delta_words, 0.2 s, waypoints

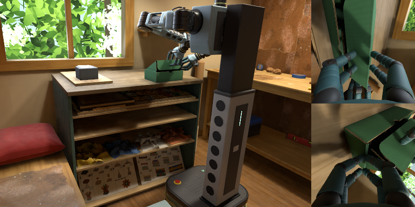R 196 244 1727, -79 60 15, -60 -68 -43, 0, tips 19 -4 130, 19 9 132, -19 4 131, -19 -8 130. L 120 197 1643, -41 69 59, -40 -72 56, 31, tips 19 24 131, 19 -23 130, -19 -22 130, -19 24 131. Base. Camera 1180, 1 29 96, 100 -4 0

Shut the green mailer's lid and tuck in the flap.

R left 1 down 4 tipright 1t500503499i500493498m500496499r500504498 L left 2 down 2 away 2 tipaway 0 open 2t500501499i500499500m500498501r500501500 B500500500
